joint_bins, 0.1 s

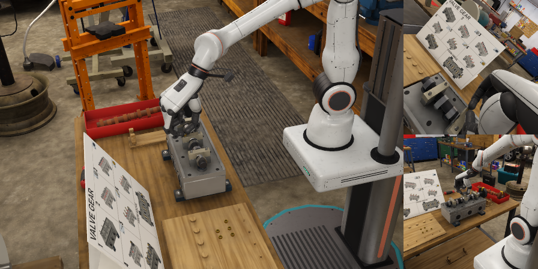R joints 10 -4 123 23 37 -61, 564 -7 151, -1 1 -100, 95 30 -1, 0, tips 24 53 154, 26 78 157, 9 63 95, -14 59 84, -31 57 77. Torso joints 472. Base. Camera 758 1172 958, -17 -81 -56, -97 24 -5

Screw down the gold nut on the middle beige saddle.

123 125 131 108 120 165 0 128 129 128 128 127 128 128 128 126 128 128 128 128 129 127 128 128 128 128
